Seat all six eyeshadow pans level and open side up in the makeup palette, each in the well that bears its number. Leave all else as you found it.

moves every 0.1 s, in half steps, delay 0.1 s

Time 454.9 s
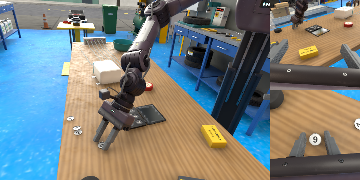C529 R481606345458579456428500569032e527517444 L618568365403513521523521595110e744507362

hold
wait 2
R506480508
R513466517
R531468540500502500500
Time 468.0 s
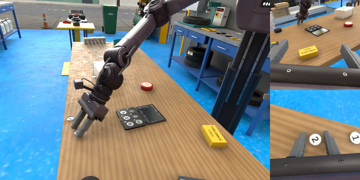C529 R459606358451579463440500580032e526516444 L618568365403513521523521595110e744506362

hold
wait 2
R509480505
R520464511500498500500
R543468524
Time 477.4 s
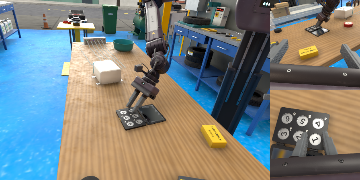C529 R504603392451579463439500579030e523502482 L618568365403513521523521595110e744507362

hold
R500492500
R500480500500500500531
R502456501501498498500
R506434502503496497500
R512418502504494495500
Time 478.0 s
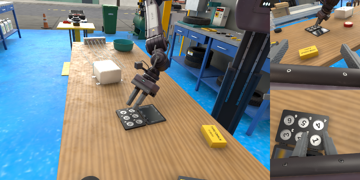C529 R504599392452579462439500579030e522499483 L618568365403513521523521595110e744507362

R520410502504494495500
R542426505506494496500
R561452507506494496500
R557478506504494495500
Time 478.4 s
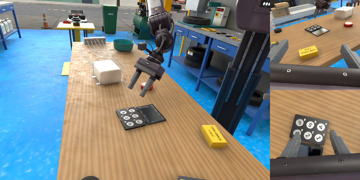C529 R510581393456582463435500576061e521489487 L618568365403513521523521595110e744507362

R542492505
R524500504
R510500503503500499500
hold
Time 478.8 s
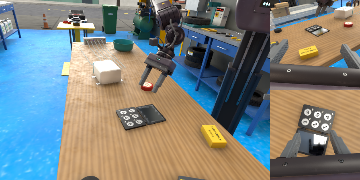C529 R519578394459583463433500574061e521489487 L618568365403513521523521595110e744507362

hold
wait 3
R502500501
hold
hold
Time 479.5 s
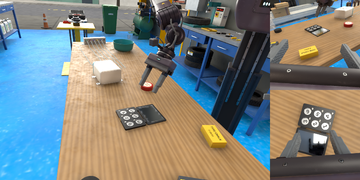C529 R519579394459584464433500574061e521489486 L618568365403513521523521595110e744507362

hold
hold
hold
hold
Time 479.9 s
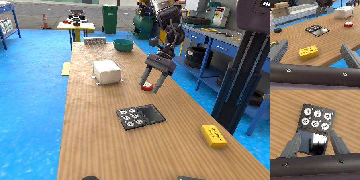C529 R519579394459584464433500574061e521489486 L618568365403513521523521595110e744507362

hold
hold
hold
hold
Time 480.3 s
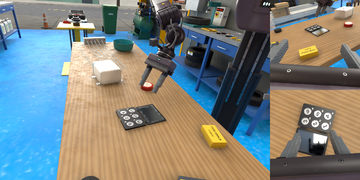C529 R519579394459584464433500574061e521489486 L618568365403513521523521595110e744507362

done
